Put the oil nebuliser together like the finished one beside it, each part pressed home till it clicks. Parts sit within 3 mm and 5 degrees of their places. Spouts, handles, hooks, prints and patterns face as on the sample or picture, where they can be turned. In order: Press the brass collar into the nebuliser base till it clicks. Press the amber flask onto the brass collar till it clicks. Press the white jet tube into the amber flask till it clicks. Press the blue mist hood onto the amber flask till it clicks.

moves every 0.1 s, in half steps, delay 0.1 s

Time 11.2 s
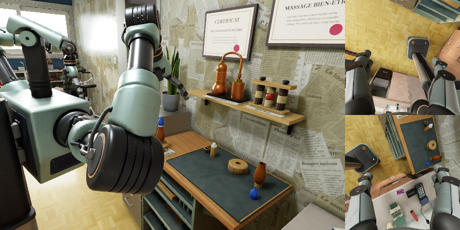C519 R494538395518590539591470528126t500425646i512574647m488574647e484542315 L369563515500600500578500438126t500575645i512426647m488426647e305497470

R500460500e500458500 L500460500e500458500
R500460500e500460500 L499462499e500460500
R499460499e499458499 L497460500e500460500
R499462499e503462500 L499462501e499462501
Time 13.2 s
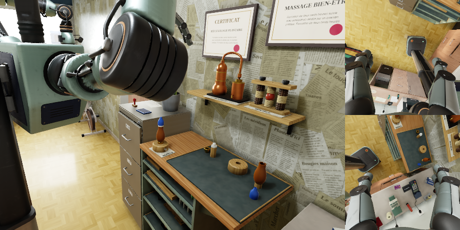C519 R495499396518590539591470528126t500425646i512574647m488574647e490504318 L369524516500600500578500438126t500575645i512426647m488426647e304455471

hold
hold
hold
B500500499
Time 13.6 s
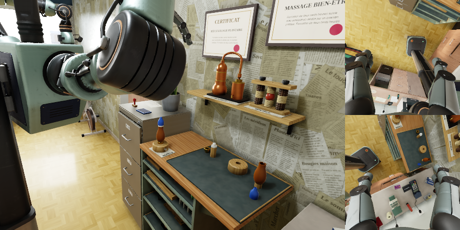C519 R494499395518590539591470528126t500425646i512574647m488574647e490504318 L369524515500600500578500438126t500575645i512426647m488426647e304455471

B501499493
B503499483
B505498473
B507497464
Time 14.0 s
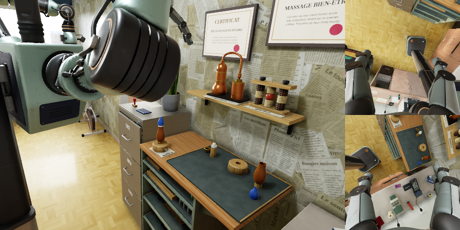C519 R495499391520590539592469523126t500425646i512574647m488574647e487504314 L375524516500600500575500434126t500575645i512426647m488426647e308455475

B509496455
B510496447
B511495441
B512494434
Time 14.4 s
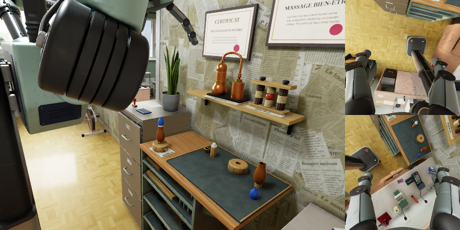C519 R496499376526590535595470508126t500425646i512574647m488574647e475504301 L397524519500600500564500423126t500575645i512426647m488426647e325455488

B513494429
B514493425
B515493422
B515493422
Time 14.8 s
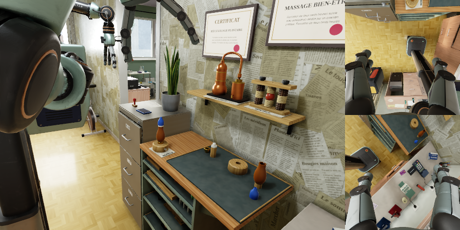C519 R493499354533590528594470487126t500425646i512574647m488574647e456504285 L429524515500600500545500411126t500575645i512426647m488426647e352455502

B514493421
B514493424
B514493424
B514494427
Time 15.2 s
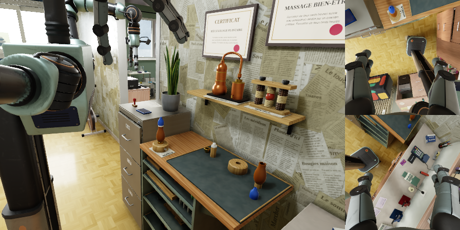C519 R486499335538590521589470467126t500425646i512574647m488574647e439504277 L458524506500600500525500403126t500575645i512426647m488426647e375455509

B512494434
B511495438
B510495445
B509496452
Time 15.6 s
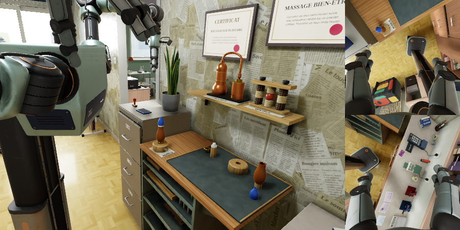C519 R476499318542590513581470450126t500425646i512574647m488574647e417504271 L482524492500600500505500400126t500575645i512426647m488426647e403455511

B507497461
B505498472
B504498480
B502499490
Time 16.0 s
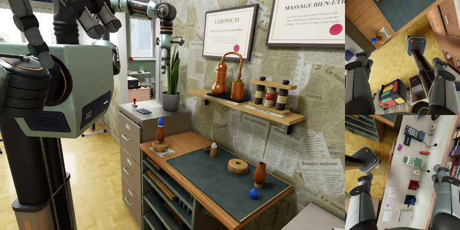C519 R468499310543590508575470441126t500425646i512574647m488574647e403504269 L494524482500600500495500400126t500575645i512426647m488426647e419455509

L499502501
hold
hold
hold
